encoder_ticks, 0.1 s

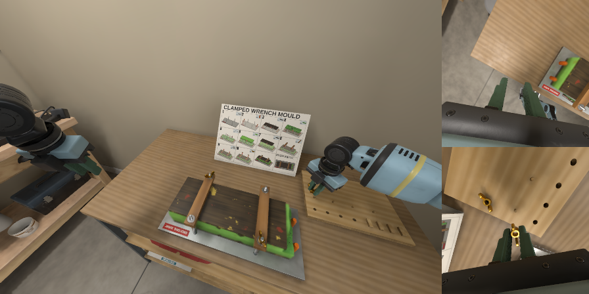R joints 86 58 -78 95 78 -84 104, 490 -367 78, 0 -1 -100, -93 -38 0, 15. L joints 98 74 -64 121 87 -98 46, 425 367 269, 21 0 -98, 1 -100 0, 30. Torso joints 472. Base. Head 0 40. Camera 154 0 582, 77 0 -64, 0 -100 0
3025,2713,1158,3127,2935,1087,3226,15,3168,2884,1316,3422,3040,939,2571,30,472,0,0,2048,2049,2504

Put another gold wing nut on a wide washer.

3068,2678,1144,3182,2950,1046,3115,0,3168,2884,1316,3421,3040,939,2570,30,472,0,0,2048,2049,2503
